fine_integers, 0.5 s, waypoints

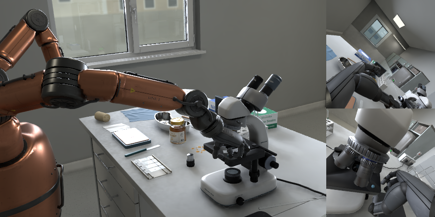R 594 -510 149, 10 17 -98, 86 -52 0, 22, tips 14 15 91, 13 64 92, 5 37 62, -8 34 56. L 469 101 261, 33 -94 11, -94 -32 9, 81, tips 13 10 103, 18 -89 104, 3 -89 105, -11 -90 102. Camera 61 -1190 573, 42 86 -30, 89 -46 -5
59367,-50994,14879,-26356,-14905,-2691,2201,1372,1544,9062,1350,6356,9157,488,3655,6224,-833,3387,5580,46871,10081,26141,13791,-8872,14448,8060,1260,1026,10333,1775,-8897,10428,331,-8946,10526,-1057,-9014,10208

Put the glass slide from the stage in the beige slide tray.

58915,-51883,14479,-26367,-14867,-2710,2136,1323,1472,8999,1331,6296,9187,487,3652,6283,-834,3462,5544,46854,10068,26208,13788,-8875,14452,8060,1260,1026,10333,1776,-8897,10428,332,-8946,10526,-1057,-9014,10208
